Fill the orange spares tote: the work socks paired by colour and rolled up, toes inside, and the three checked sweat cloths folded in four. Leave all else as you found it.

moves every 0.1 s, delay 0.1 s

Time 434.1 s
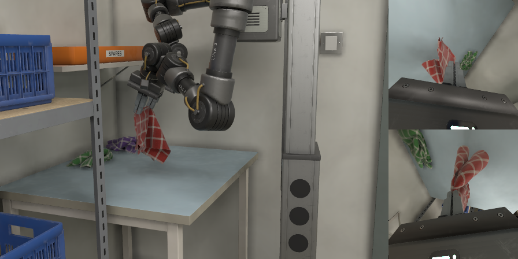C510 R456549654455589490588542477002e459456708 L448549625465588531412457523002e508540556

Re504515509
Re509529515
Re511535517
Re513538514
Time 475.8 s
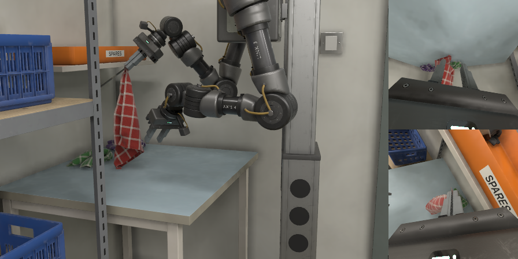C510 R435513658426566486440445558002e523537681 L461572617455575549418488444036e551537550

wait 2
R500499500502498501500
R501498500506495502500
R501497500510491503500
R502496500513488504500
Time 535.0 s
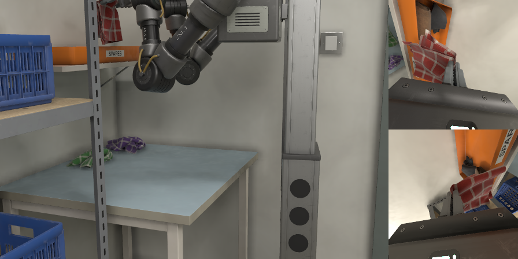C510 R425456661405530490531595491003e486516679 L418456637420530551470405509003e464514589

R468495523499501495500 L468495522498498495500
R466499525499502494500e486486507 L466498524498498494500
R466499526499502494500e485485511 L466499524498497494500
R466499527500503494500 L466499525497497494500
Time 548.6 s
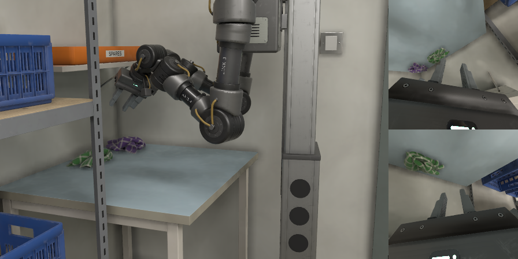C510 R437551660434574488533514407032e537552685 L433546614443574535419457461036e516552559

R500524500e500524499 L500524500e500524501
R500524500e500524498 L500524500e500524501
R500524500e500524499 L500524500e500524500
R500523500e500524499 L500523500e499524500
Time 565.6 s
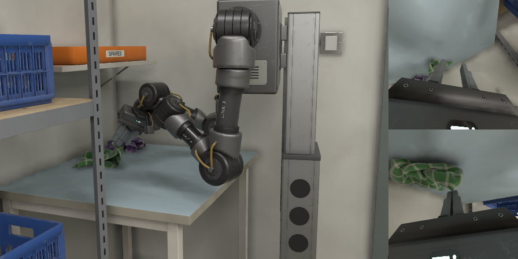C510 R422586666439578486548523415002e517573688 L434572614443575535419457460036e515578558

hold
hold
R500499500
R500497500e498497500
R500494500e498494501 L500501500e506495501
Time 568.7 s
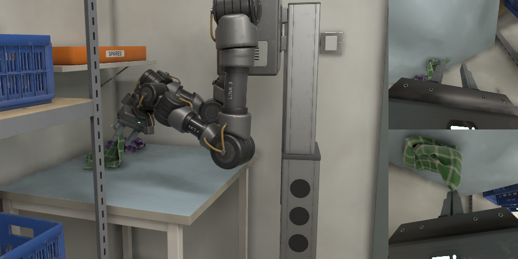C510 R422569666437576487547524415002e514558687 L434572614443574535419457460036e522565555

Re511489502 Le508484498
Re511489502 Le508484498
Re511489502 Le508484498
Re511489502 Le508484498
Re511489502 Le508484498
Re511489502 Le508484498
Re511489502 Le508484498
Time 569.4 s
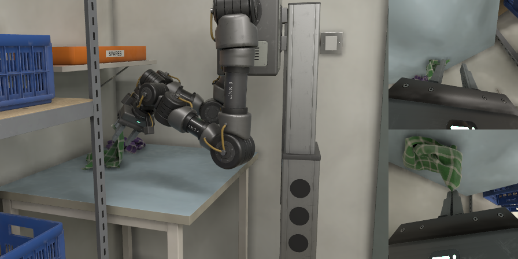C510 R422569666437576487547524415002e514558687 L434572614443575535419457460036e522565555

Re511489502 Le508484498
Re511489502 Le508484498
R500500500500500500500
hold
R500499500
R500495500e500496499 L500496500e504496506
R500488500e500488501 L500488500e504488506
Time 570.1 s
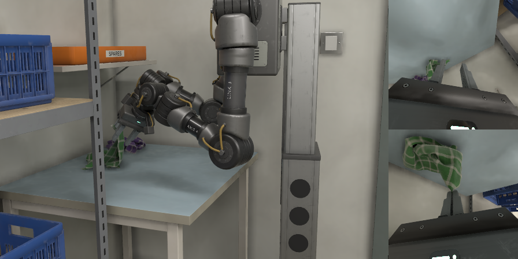C510 R422569666437576487547524415002e514558687 L434572614443575535419457460036e522565554

R501480500e500480498 L501479500e503480504
R501473500e497475483 L501473500e500477503
R501471500e495474476 L500471500e500476505
R500472499e496474481 L499473500e500477504
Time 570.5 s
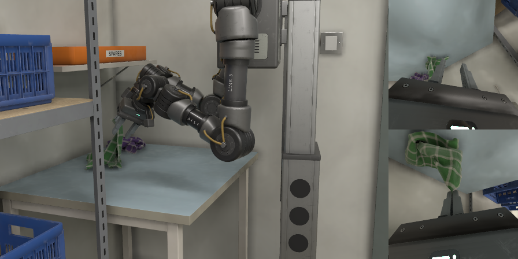C510 R423561666437576487547524415002e513549682 L434563615443575535419457460036e522557557

R500475500e498475492 L500475500e500477501
R500477501e500477500 L500477500e501477499
R500478501e501478505 L500478500e501477499
R500478500e501478506 L500479500e501477499
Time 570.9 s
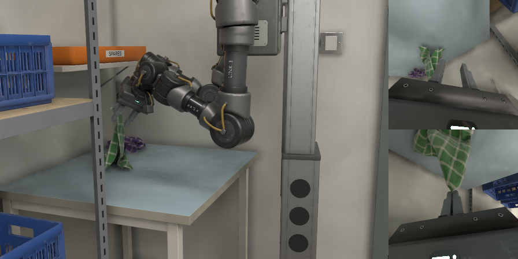C510 R422551666437576487547524415002e513540680 L434554614443574535419457460036e522548557

R500482500e505480521 L500482500e500477495
R500489500e506486526 L500489500e500483493
Re504494519
hold
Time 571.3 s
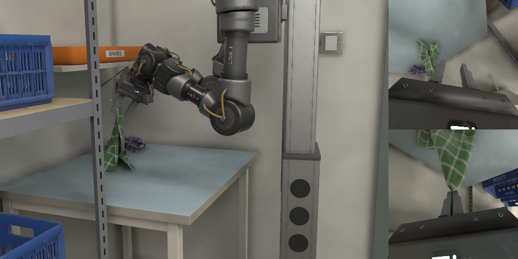C510 R422545666437577487547524415002e514534688 L434548614443574535419457460036e522541554

hold
hold
hold
hold
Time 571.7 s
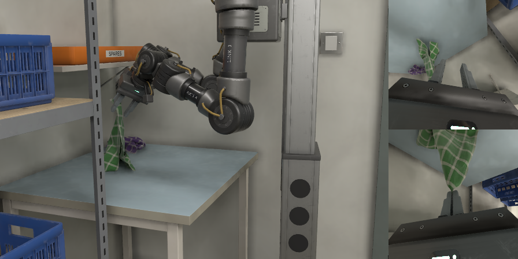C510 R422545666437576487547524415002e514534687 L434548615443575535419457460036e521541554

hold
R502500499501500500500
R504500496502500500500
R506500494503500500500e507503494
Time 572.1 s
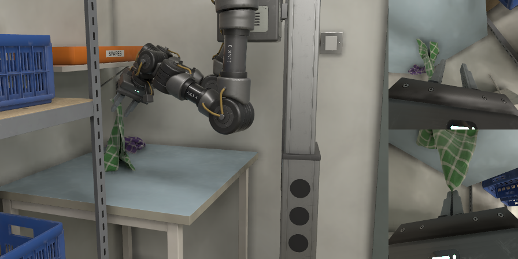C510 R423545666437577487547525415002e515534687 L434548615443575535419457460036e521541554

R508500493504500500500e509502493
R509500492504500500500e507501496
R509500492504500500500e504500502
R507500494503500500500e502500502 L500500500
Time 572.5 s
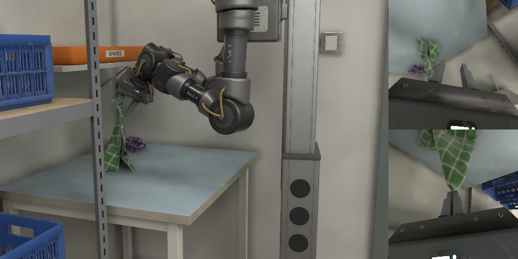C510 R426545663437577491547529416002e517535686 L434548615443575535419457460036e521541554

R505501496503499499500e501500500
R503500497e501500499
R502500498501500500500
hold
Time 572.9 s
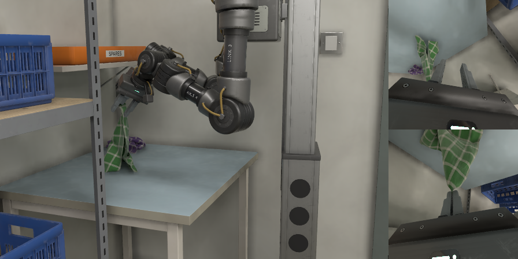C510 R428545661438578493548531418002e518535686 L434548615443575535419457460036e521541554

R500499500
hold
hold
hold
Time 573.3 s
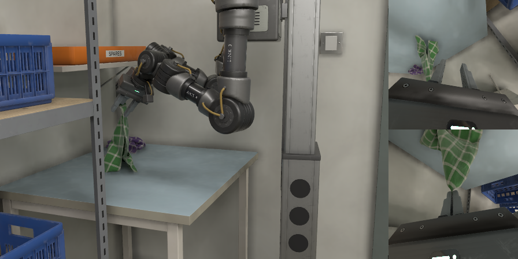C510 R428545661437578494547531418002e518535687 L434548615443575535419457460036e521541554

hold
R500500500e505503499
Re508504501
Re509504504
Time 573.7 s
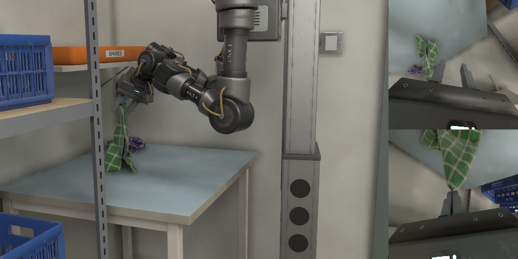C510 R428545661438578494547531418002e519536687 L434548615443575535419457460036e522541554

Re508502508
hold
hold
hold
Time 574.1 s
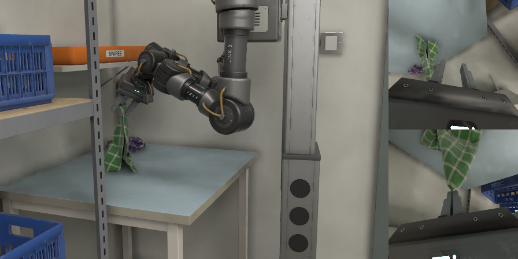C510 R428545661438578494547531418002e521537689 L434548615443575535419457460036e522541554

hold
hold
hold
Re504501503
Re506501505
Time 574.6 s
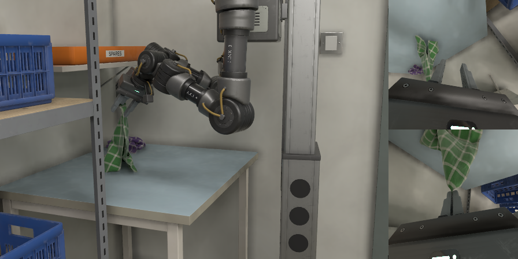C510 R428545661437578494547531418002e521537689 L434548615443575535419457460036e522541554

hold
Re505501507 L501500500
R502495500502499501500 L503502500501500499500
R505490499503497502500 L507505500502499499500e511500501
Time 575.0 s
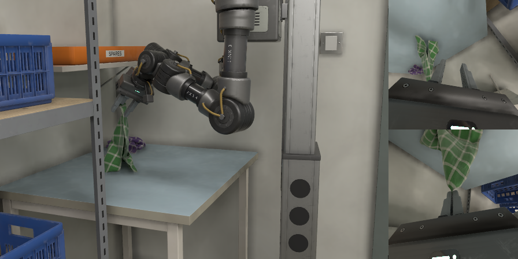C510 R428545661437578494548532418002e523537691 L434548614444575535419458460036e523541556

R508482499504494504500 L513509501503498498500e512499490
R511478498505492505500 L517512499503498498500e511499480
R512474496507492505500 L519514499505498497500e519499488
R512474497507492505500 L519513499505498498500e520498489
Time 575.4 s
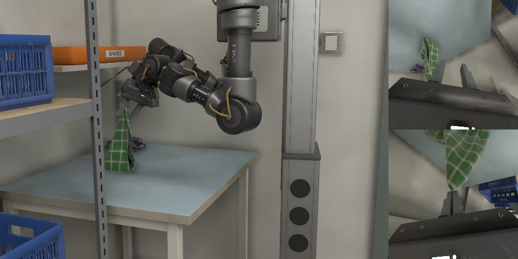C510 R432537660433574493553540425002e526538685 L440552614445575538419462456036e528541551

R510477499506493505500 L517511501504498498500e518498493
R508483500504494504500e507501487 L513509502503499498500e515498497
R505489500e504500494 L508506502
R503494500501498501500e502500495 L504503501501499499500
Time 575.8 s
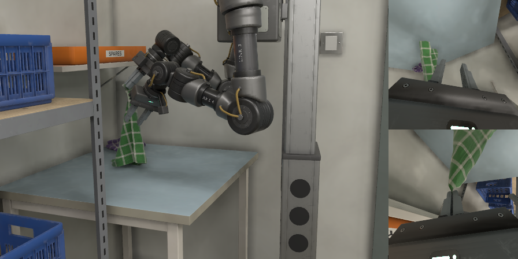C510 R435529660430571492556547432002e529539679 L446556615446574540419466453036e534540549

R501497499501499501500e500500498 L502502500
Re500500499
hold
hold
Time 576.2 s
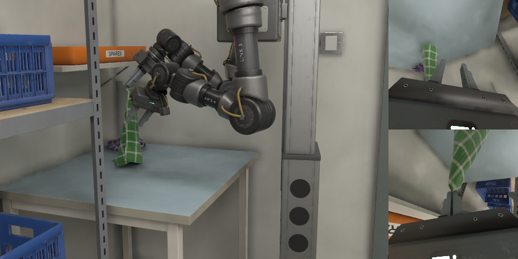C510 R435529659430571492556548433002e529539678 L446556615446574540419467452036e535540549

hold
hold
Re499500510
Re498501522
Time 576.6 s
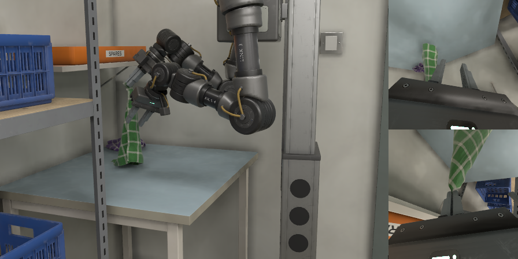C510 R435529659430571492556548433002e529539679 L446556615446574540419467452036e535540549

Re497500531
Re495499532
Re494497532
R500498500e494497526 L501501500
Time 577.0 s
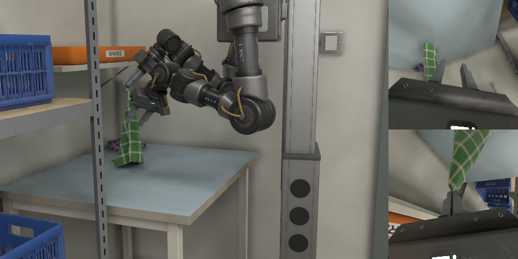C510 R435529659430571492556548433002e527538691 L446556615446574540419467452036e535540549

R500494500502498501500e496497513 L504504500501500499500
R501488500503496503500e498499500 L508508501503499498500
R502481500505494504500e498500493 L513512502505498497500e514498499
R503476499506493505500e497501490 L516515503506498496500e516498497
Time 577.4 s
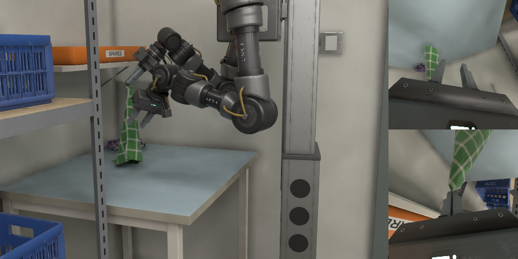C510 R436525659428569491558552437002e526538693 L449559615447574542419470450036e538540548

R503474500506492505500e495499489 L517517503506498495500e515497495
R503474500506492505500e495499489 L516517503506498495500
R502474500507492505500e494499489 L516517504506498495500
R502476500506493505500e492498491 L515516503506498496500
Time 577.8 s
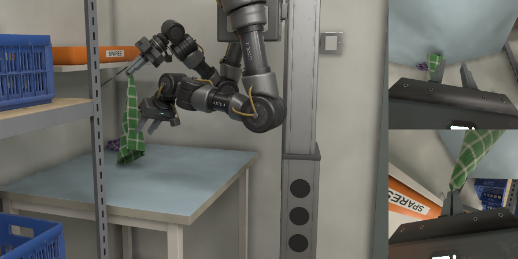C510 R437515659425565489560561449002e524537688 L455566617451574546418480446036e544538547

R502481500505494504500 L513513503505499497500
R502486500503495503500 L509509502503499498500
R501491500502497502500 L506505501
R500495500 L503503501501500499500
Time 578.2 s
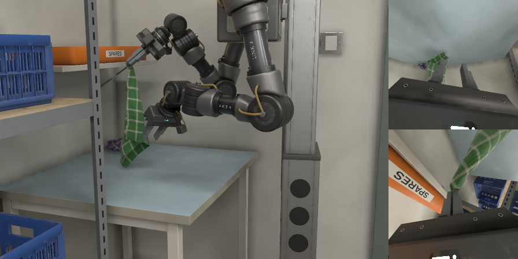C510 R437508659423562486561566456002e522537686 L459570617452573549419485444036e547538546

R500498500501500501500
hold
hold
hold
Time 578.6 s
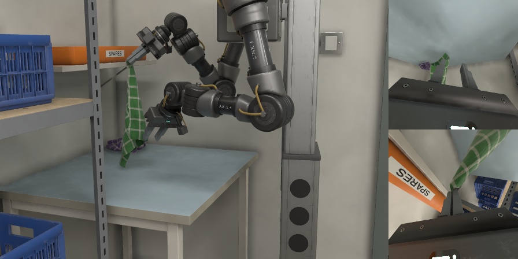C510 R437508659422561487560567457002e522537687 L459570618453573550419486444036e547538545

hold
hold
hold
hold
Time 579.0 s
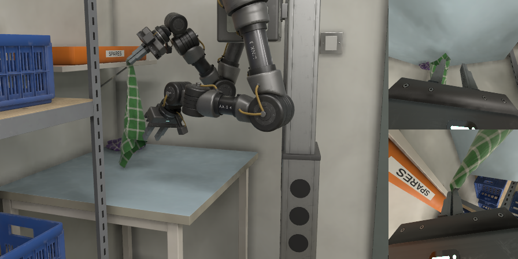C510 R437508659422561487560567456002e522537687 L459570618453573550419486444036e547538545

hold
hold
hold
hold
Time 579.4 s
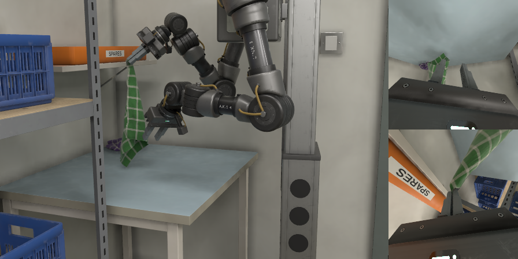C510 R437508659422561487560567456002e522537687 L459570618453573550419486444036e547538545

hold
hold
hold
hold
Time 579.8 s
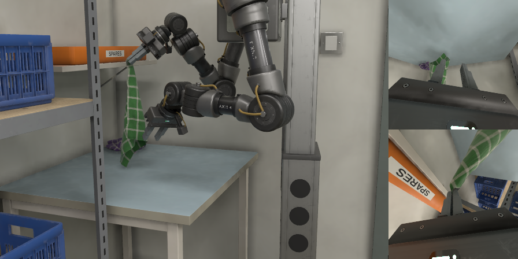C510 R437508659422561487560567456002e522537687 L459570617453573550419486444036e547538545

hold
hold
hold
hold
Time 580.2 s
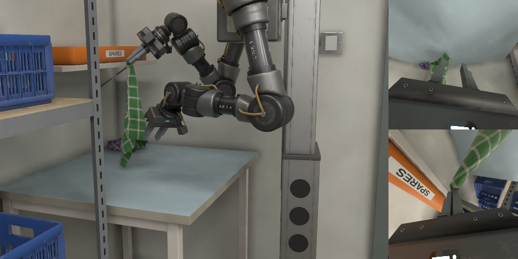C510 R437508659422561487560567456002e522537687 L459570617453573550419486444036e547538545

R500500501503497500500
R500499501506495501500
R500499500511491502500
R501499500514489503500
R501499501515488502500
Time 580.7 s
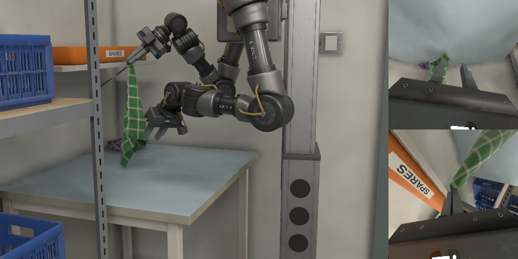C510 R437508659422562487562572469002e521537687 L459570617453573550419486444036e547538545

R501498501515487502500
R500498500515487503500
R500498499515487503500
R500499500516488503500
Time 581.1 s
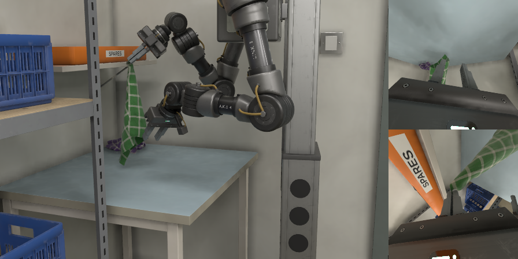C510 R438507660422562486563578495002e521536689 L459570617453573550419486444036e547538545

R501499501516488503500
R501499501516487503500
R501498500515487503500
R500499500515487503500
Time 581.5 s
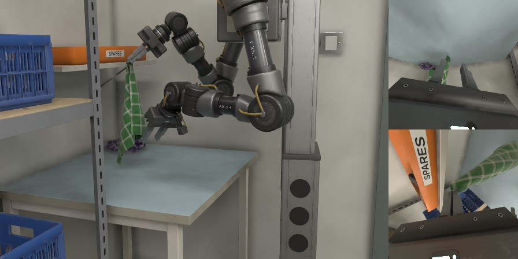C510 R438507660423562486558578522002e520536691 L459570618453573550419486444036e547538545

R500499500515488503500
R500499500516488503500
R500499501516488503500
R501500501516487503500
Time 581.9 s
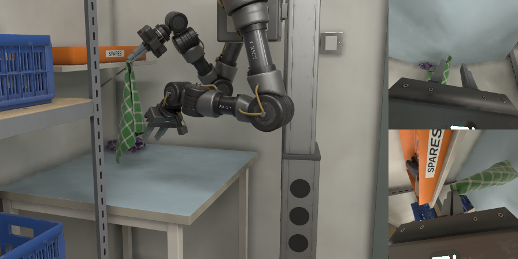C510 R438506660422561486549573547002e519535694 L459570617453573550419486444036e547538545

R501500500515487503500
R501499499515488503500
R500499500515488503500
R500499500513490502500
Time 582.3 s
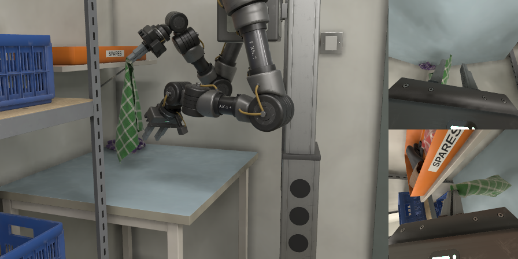C510 R438506660422561486537563569002e518535696 L459570617453573550419486444036e547538545

R500500500510492501500
R500500500506496501500
R500500500503497501500
hold
